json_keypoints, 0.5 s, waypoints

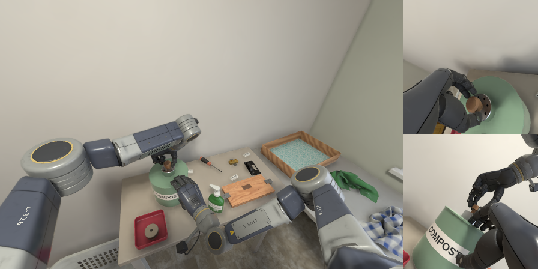R 511 31 116, 72 38 -59, 52 28 81, 62, tips 15 8 125, 21 86 125, 4 86 125, -12 86 122, -27 88 109. L 601 65 191, 0 0 -100, -53 -85 0, 34, tips 15 -22 124, 24 -71 126, 6 -71 125, -10 -40 66, -21 -39 59. Base. Camera 119 -12 664, 81 -11 -58, -13 -99 0
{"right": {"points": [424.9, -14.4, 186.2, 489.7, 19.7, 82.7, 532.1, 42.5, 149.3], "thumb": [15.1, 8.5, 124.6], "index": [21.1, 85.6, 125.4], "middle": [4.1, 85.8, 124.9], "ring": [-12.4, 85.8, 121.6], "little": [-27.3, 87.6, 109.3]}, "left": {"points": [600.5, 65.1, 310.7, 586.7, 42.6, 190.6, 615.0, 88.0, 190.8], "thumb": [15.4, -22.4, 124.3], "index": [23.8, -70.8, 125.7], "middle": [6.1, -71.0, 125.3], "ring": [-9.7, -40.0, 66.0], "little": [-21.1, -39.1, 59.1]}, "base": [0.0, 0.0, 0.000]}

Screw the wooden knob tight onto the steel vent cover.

{"right": {"points": [427.1, -14.2, 178.9, 492.7, 20.9, 79.0, 528.8, 40.1, 131.8], "thumb": [15.3, 8.4, 124.6], "index": [21.0, 78.1, 125.3], "middle": [4.5, 69.7, 122.5], "little": [-27.2, 87.4, 109.3]}, "left": {"points": [600.9, 64.7, 309.4, 600.8, 43.3, 189.4, 600.8, 86.3, 189.5], "thumb": [15.4, -27.4, 124.3], "index": [23.8, -64.8, 125.7], "middle": [6.1, -66.0, 125.3], "ring": [-9.8, -40.1, 66.3], "little": [-21.0, -39.7, 58.4]}}
